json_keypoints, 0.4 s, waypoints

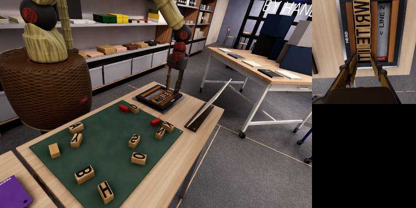R 627 204 39, 0 1 -100, -96 28 0, 41. Base. Camera 745 -567 411, -21 82 -53, 94 32 12
{"arm": {"points": [626.6, 203.8, 159.5, 656.0, 195.9, 39.5, 597.5, 213.0, 39.5]}, "base": [0.0, 0.0, 0.000]}

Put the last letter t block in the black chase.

{"arm": {"points": [625.9, 204.0, 158.9, 662.6, 194.0, 38.9, 589.7, 215.3, 38.9]}}
